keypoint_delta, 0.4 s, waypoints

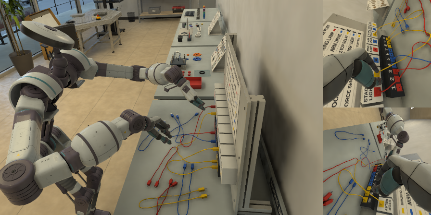R -16 749 989, 64 77 -5, 14 -6 99, 8, tips 21 38 153, 23 79 155, 8 54 93. L 185 770 1309, 64 76 9, -23 8 97, 9, tips 21 -37 154, 24 -78 155, 9 -55 92. Base. Camera 1830, -3 50 86, 100 6 0

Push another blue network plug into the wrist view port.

R500500500499500496500499505t500500500i500500500m500500500 L504516572475501546495501544t500500500i500499500m500501501
